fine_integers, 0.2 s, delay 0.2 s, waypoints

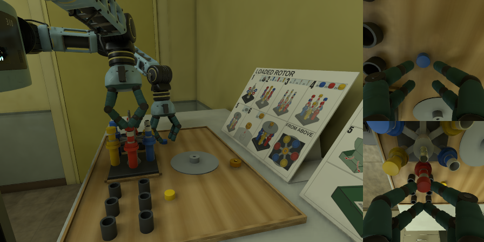R 417 -156 163, 1 -26 -96, 100 1 1, 18, tips 18 -17 131, 19 18 131, -19 7 128, -19 -7 128. L 527 52 39, 2 -13 -99, 99 15 0, 29, tips 18 23 131, 19 -22 131, -19 -22 131, -19 23 131. Base. Camera 449 -638 301, 19 94 -28, 98 -21 -3
41682,-15550,16259,20638,20828,-2664,1850,1826,-1660,13101,1857,1810,13117,-1857,684,12790,-1857,-674,12822,52698,5212,3871,19759,23016,-1334,2903,1843,2286,13065,1857,-2237,13061,-1857,-2189,13115,-1857,2253,13105,0,0,0

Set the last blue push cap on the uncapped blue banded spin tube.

41746,-15510,15148,20599,20762,-2561,410,1826,-850,12838,1857,584,12724,-1857,396,12720,-1857,-440,12735,52670,5184,2739,19730,23032,-1335,847,1843,1186,13065,1857,-1137,13061,-1857,-1689,13115,-1857,1171,13105,5,-8,-1
